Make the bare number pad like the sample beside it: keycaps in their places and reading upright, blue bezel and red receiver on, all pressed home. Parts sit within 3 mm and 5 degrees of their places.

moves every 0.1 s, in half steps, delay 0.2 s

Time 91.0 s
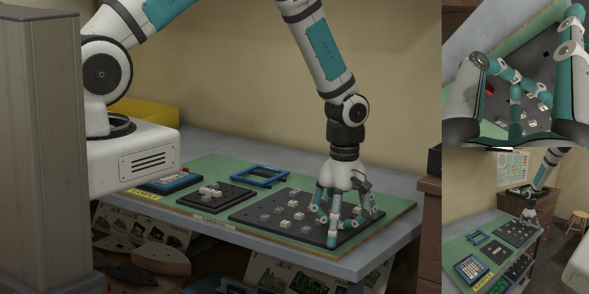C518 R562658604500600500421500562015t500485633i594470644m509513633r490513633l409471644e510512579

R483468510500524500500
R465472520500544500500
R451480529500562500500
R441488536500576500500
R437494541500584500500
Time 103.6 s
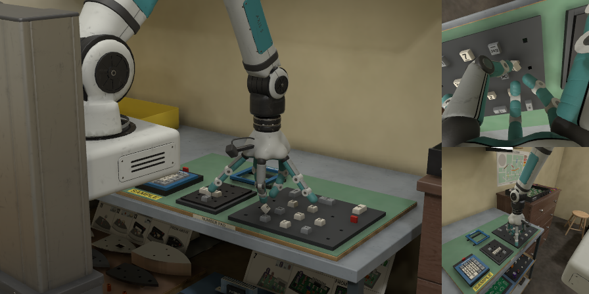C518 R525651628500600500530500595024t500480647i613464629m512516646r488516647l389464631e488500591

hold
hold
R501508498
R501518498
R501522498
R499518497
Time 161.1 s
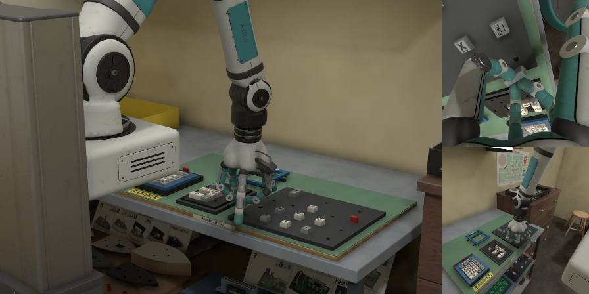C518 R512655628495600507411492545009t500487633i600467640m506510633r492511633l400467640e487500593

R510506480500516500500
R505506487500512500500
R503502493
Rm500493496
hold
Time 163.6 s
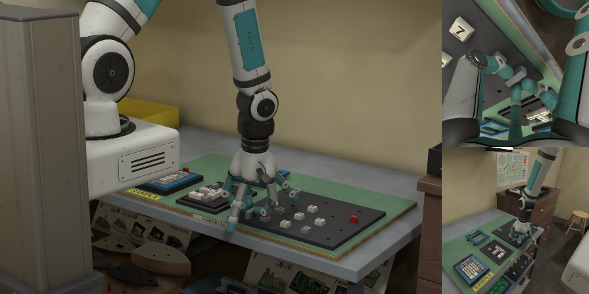C518 R516659622497600508428492569020t500482633i609464633m510514632r490515633l392465634e491502591

hold
Ri501500499
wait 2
R497498501
R495498502
R495496502
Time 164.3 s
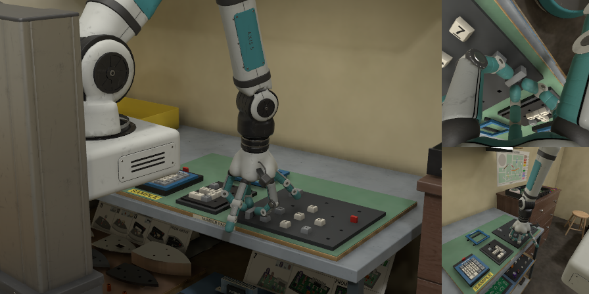C518 R516659623497600508428492569020t500482632i613464629m510514632r489515632l387463629e491502591

R495494502
R495494502
R495496502
R495496502
R495496502
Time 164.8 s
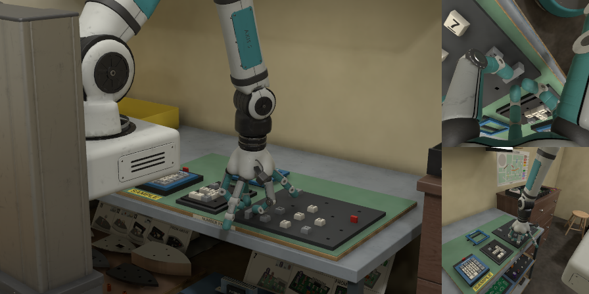C518 R515658624497600508428492569020t500482632i613464629m510514632r489515632l387463629e490501591

R495496502
R495496502
R497496501
R498496499
R501496498
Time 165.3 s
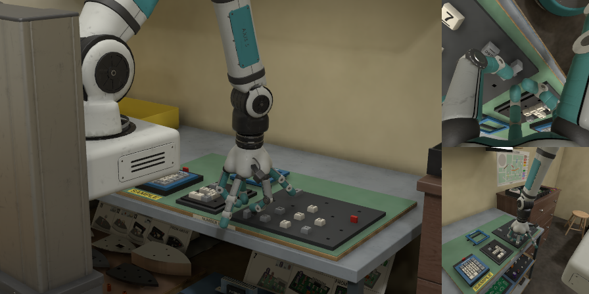C518 R514657625497600508428492569020t500482632i613464629m510514632r489515632l387463629e489501592

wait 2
R499498497
hold
R502498494496496498500
R506498492493490497500
R508498490489488495500
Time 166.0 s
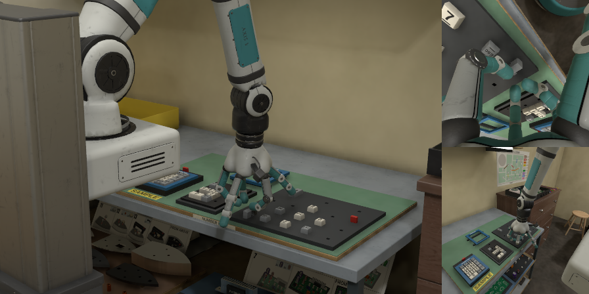C518 R514657625497600508427492568020t500482632i613464629m510514632r489515632l387463629e488500592

R508498490489488495500
R505502493
R502508496
R499508497
R499506497
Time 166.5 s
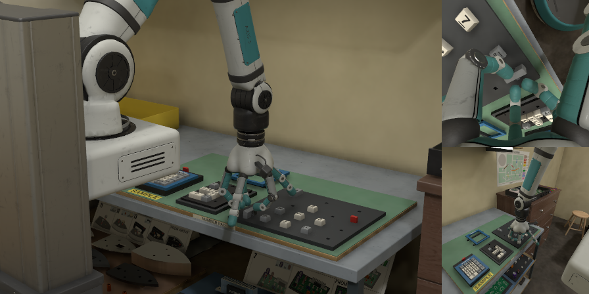C518 R516657623500600500422500562020t500482632i613464629m510514632r489515632l387463629e488501593

R502502496
R504500495
R504498495
R504498495
R504498495
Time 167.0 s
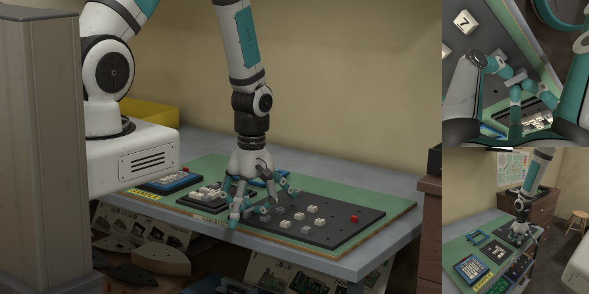C518 R516659623500600500422500562020t500482632i613464629m510514632r489515632l387463629e489502594

R504498495
hold
hold
hold
R498498499502500501500
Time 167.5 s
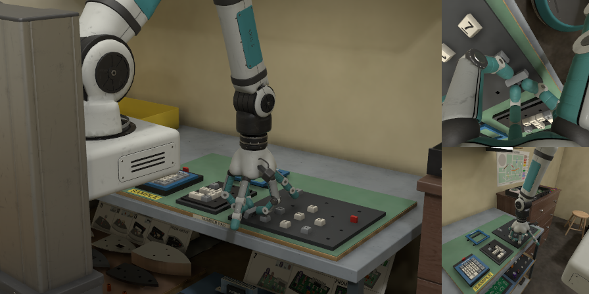C518 R517659622500600500422500562020t500482632i613464629m510514632r489515632l387463629e489502593

R496498500504500502500
R493500501506500502500
R495500502506500502500
hold
R499498497
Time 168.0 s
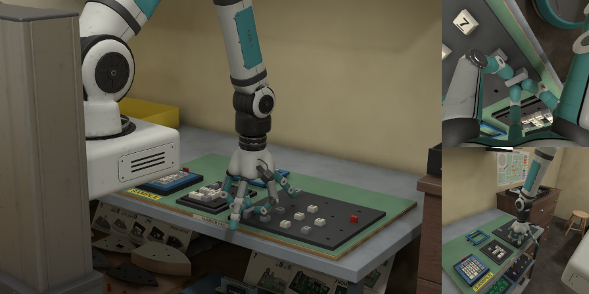C518 R516659623498600503422497562020t500482632i613464629m510514632r489515632l387463629e489502593

hold
R499498497t500502500m499499500r501499500
Rt500505500m497496500r503496500
hold
Rt500505500m497496500r503496500
Rt500505500m497496500r503496500
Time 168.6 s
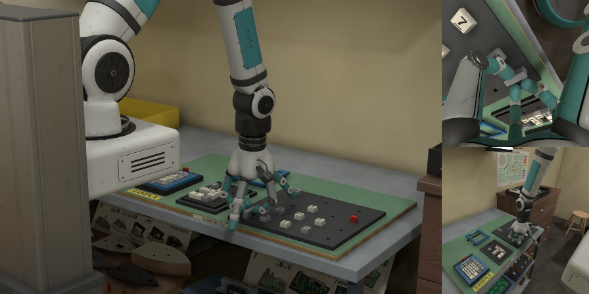C518 R516659623498600504422496562015t500485632i613464629m509513632r491513632l387463629e490502593

Rt500503500m499498500r503496500
Rt500501499r501499499
Rt500502497i498501502m498497496r502497496l503501503
Rt500505496i494502505m497495495r503496495l505502505
Rt500505496l506502505
